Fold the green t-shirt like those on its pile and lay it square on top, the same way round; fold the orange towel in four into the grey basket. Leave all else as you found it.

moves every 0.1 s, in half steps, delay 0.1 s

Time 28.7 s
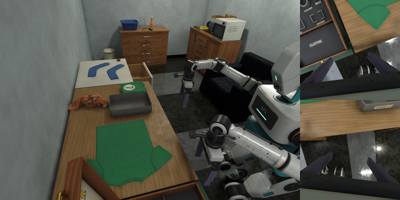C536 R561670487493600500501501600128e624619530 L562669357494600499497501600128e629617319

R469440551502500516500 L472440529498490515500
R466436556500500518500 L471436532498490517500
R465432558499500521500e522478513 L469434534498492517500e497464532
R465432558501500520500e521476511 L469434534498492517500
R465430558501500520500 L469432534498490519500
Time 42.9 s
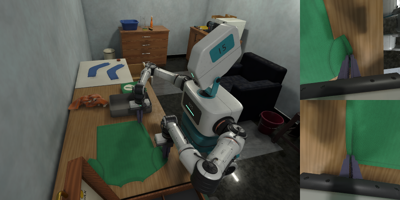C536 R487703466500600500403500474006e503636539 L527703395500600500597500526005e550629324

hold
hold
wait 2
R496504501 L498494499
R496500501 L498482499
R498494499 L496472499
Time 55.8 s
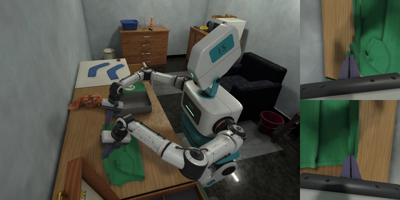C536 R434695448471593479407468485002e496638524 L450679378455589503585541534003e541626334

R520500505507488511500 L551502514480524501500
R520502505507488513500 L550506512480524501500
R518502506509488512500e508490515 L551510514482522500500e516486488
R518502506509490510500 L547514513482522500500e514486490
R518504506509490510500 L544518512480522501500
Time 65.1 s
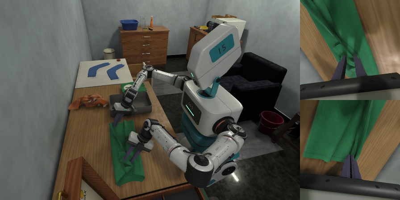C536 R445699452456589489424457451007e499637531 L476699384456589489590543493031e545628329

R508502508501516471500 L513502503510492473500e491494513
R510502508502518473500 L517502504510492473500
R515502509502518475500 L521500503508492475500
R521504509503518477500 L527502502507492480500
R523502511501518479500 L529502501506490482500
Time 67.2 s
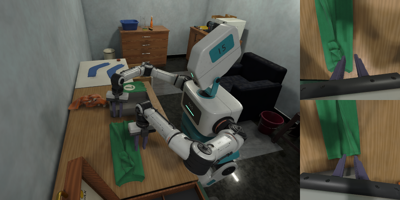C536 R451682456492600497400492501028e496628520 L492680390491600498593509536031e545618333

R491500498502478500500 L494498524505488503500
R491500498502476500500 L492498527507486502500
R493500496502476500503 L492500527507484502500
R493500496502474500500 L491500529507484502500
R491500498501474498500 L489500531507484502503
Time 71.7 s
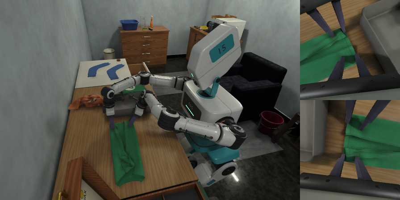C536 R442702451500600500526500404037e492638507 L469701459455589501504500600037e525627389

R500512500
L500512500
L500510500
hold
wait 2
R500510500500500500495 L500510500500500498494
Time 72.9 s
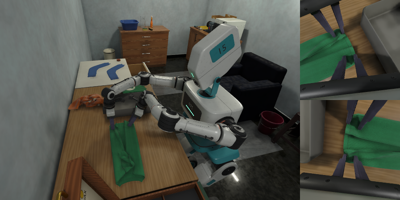C536 R442702450499600499526499403021e491639507 L470701458455589502504500600021e525627387

R501510494500500500495 L500510492498500499494
R502508493 L500508490
R502508493500500498492 L499508488498500499492
R501510489501498498492 L499510488500500498492
R502510491 L500510490
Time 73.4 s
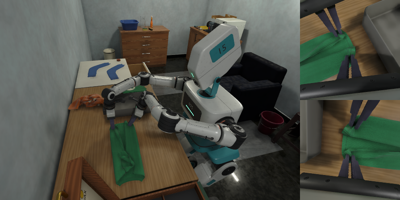C536 R442702448500600499526499403008e491639506 L469701456455589502504500600008e525627386

R502510493500500500500 L500508492
R501510498
L499510496
hold
hold
R500496498500500500500 L499496494498498499500
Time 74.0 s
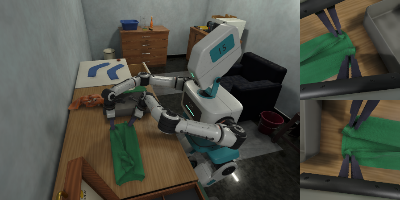C536 R443702447499600499526500403008e491639505 L469701456455589502504499600008e524627384

R501480498499500502500 L501480494500496500500
R501468496 L501468494502496500500
R501462494499500504500 L502462493502496500500
R503460489497500505500 L501460489502496501500
R505458486497500505500 L503458487504496501500
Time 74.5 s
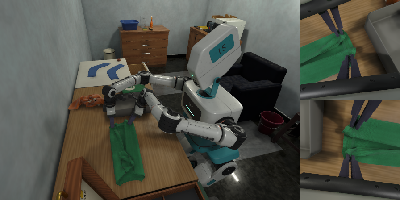C536 R443695446497600498526499403007e492636506 L470694454455590502501498600006e525624383

R504456483497500505500 L506458482504494499500
R505458478 L507458478504494499500e509472477
R508458473499500504500 L508458473504494501500
R509456469497500505500 L509456469504494501500
R510458465497500505500 L510458465504494499500
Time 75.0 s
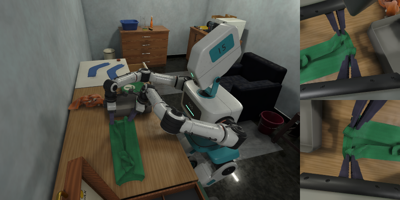C536 R445683440492600496526498403007e492631504 L471682448455589503495494600006e527617376

R509460461497500505500 L510460458502494500500
R512462456497500505500e506474474 L511462454502494500500
R513464452496500507500 L512464450504494501500
R514468447496502507500 L513468445504494501500
R515472443497500505500 L517472442504494499500
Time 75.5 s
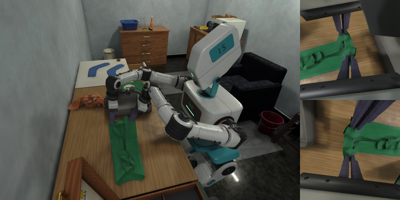C536 R448673428487599493526497403007e493624497 L475671435454589504490490599006e531613364

R516476440497500505500 L518476438504494499500e529488441
R518480438498500507500 L517480436504494501500e532490439
R517484436496500507500 L517486434504492501495e532498439
R517490434496500507500 L519492434504492499500e533504440
R517496434498500507500 L518496432504494499500e535510440
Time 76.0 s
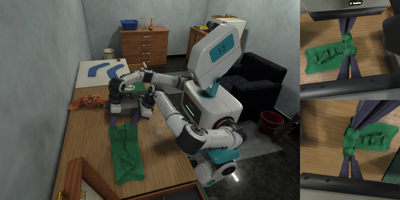C536 R452667411481598490526495404007e495621485 L479666418453588505484486598006e539611347

R517502434498502507500 L518500432504494499500e539512439
R517508434495502505500 L517508434504492499500e539516441
R515512437495500505500 L517514436504492499500e540518445
R516516440496500507500 L516518438504494499500e539522449
R517522442496500507500 L516522440504494499500e541524451
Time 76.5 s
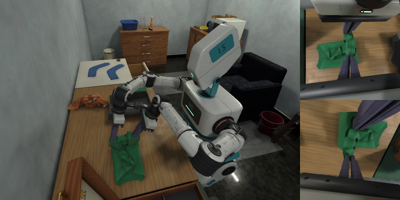C536 R457668393476596488525494403007e499621471 L484667399453588506478481596004e550614330

R514526447497500505500 L515526445504492499500e540524455
R512530450497500505500 L514530449504492501500e539526459
R511534454496500507500 L513534453504494501500e538528464
R510536458496500507500 L512536456504494499500
R509538463497500505500 L509538463504494499500
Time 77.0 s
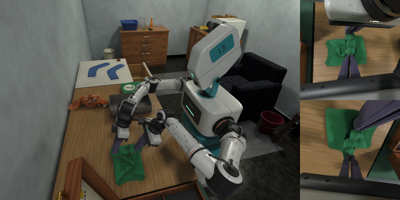C536 R461677379470594485526492404007e503624461 L488676385452587507472477593004e561622318

R508538467497500505500 L508540467504494501500
R508540473497500505500 L507542471504494501500
R507542478497500505500 L506542476502494500500
R504540483497500505500e500514492 L506540482502494500500
R502540485497500505500e501510494 L505540486504496501500
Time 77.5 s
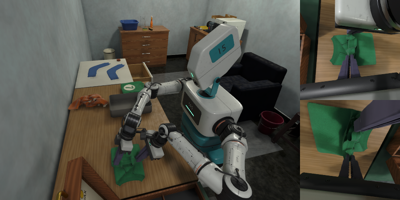C536 R463688371466592483526491404007e504630456 L490687377451587507467474591004e568629312

R503538489497500505500e498514499 L503538489504496501500
R504538491497500505500 L502536491504494499500
R501534496 L501534496502496500500
R500530498499500502500 L501532496502496500500
R500520500 L501518498
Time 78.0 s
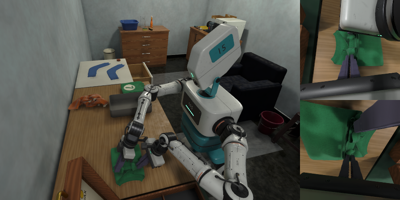C536 R463698369462591481526490404007e504635455 L491697374451587508464471589004e570635310

hold
L500504500500500500500
L500504500
hold
hold
hold
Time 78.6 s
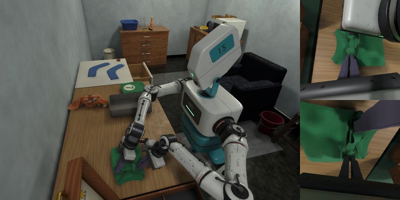C536 R463699369462590480526490404007e504636456 L491698374450586508463470588004e571636310

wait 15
R500502498498500499509 L500500498494502499512
R501498496494500499519 L501498494485506499522
R501498494491500498500 L502498491483508498500e484482510
R501496489491500498500 L501500489483508496500
R503498487491500498500 L501500489481508497500
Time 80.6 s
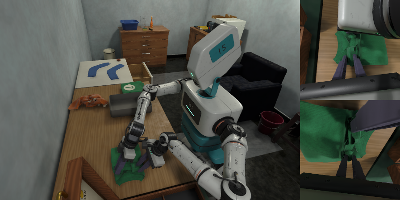C536 R464698367462589476526485405025e502636457 L491698373451587502467479592026e569634311

R502498485491500496500 L503502487481508497500
R505500478489500497500 L505502480483508496500
R508500473489500497500 L506502474483508496500
R509500469487500497500 L507502471487508497500
R506500468487500497500 L507502471489506499500
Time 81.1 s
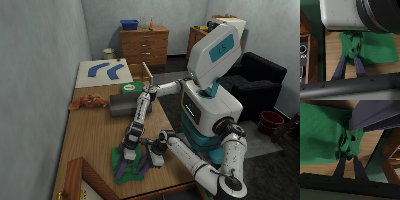C536 R465698362465588467525475406026e502637458 L492698368454588491474496597026e566631313

R508500467487500497500 L509502469
R508498467487500497500 L509502469498500499500
R509496469487500497500 L507498469
R506490474489500497500 L506492474
R503478479493500498500 L505478480
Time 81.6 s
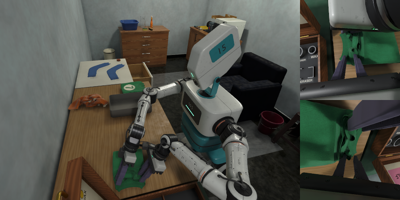C536 R467697353467584457524463410026e503640456 L494698359454588489476500597026e572632310

R503466487496500499504 L503464487500500500504
R501452504502500501500 L499448504e501474504
R495442522511500503509 L495438522500500500509e486464512
R490446542516500504500 L488444544
R487460555519500503500 L484458553
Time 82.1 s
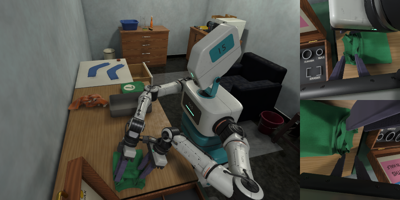C536 R467685354467585459524466409035e504635455 L494685360454588489476500597035e574628310

R489478538513500503500e499474513 L489476538
R497492513
hold
hold
hold
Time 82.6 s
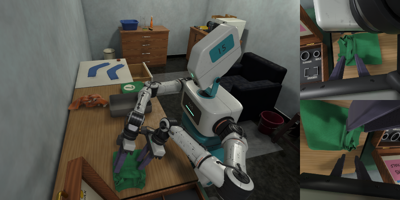C536 R465681361465587466525473407035e504629457 L492681367454588489476500597035e568623314

hold
R495502530506500492504 L497502530501502498503
R493502564511502487508 L494502559501504494508
R490502583514502482500 L490502575500504492500
R490506585518502479514 L491504579502504491513e440480548
R489510581519502477500 L490508577504506491500e444484549
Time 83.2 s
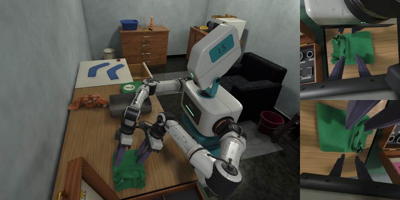C536 R464681372472592472522478405043e500629463 L491681378458590490478501598043e559621320

R488512577519502477500 L487510573502506491503e448490548
R488522567519502477500 L485520563498506492500e449494552
R487534557517500477503 L487532555496504493500e451502551
R490548544514500480500 L490544544494502493500
R492554533508502484500 L492550533492502494500
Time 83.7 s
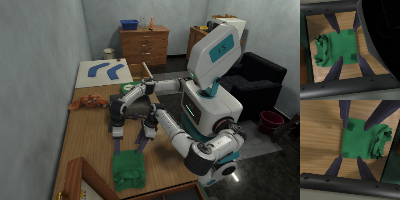C536 R461686392493599489517490402052e499631466 L488686396465593491483503598051e544619334

R496534517504502491500 L496534517
hold
R502500500
hold
R498504500 L498504500
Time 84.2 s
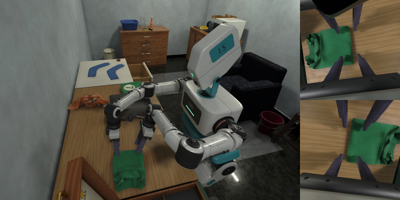C536 R460694396501600493516493402052e499635465 L487693401468594488484507598051e538621340

R498512500 L500516498
R498524500 L501528498
R499532502 L501532498
R500534502 L501530496
R500530502 L500528498
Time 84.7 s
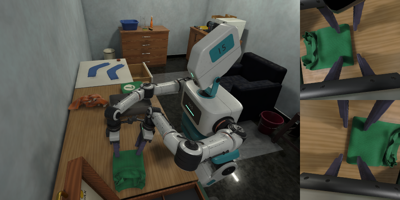C536 R460698397501600493516493402052e498638465 L487698400468594488484507598051e538624340

R500522500 L500524500
L500518500
R498508500502500500500
L500512500
L500510500
